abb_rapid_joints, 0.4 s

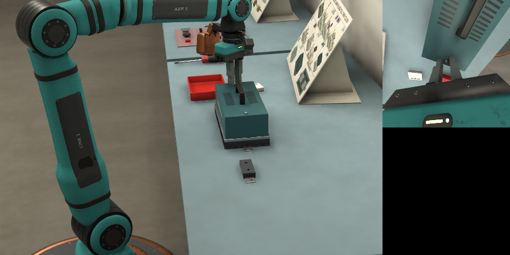R joints -9 -11 111 -1 80 -96, 534 69 108, -1 -1 -100, -97 -25 1, 18. Base. Camera -269 -1447 782, 36 83 -43, 91 -42 -5
MoveAbsJ [-8.5,-11.1,110.9,-0.6,80.4,-96.1], vmax, fine, tool0;
g_MoveTo 17.7;
Set_base [0.0,0.0,0.0];

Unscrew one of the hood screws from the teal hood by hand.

MoveAbsJ [-8.5,-11.2,111.0,-0.4,80.2,-38.4], vmax, fine, tool0;
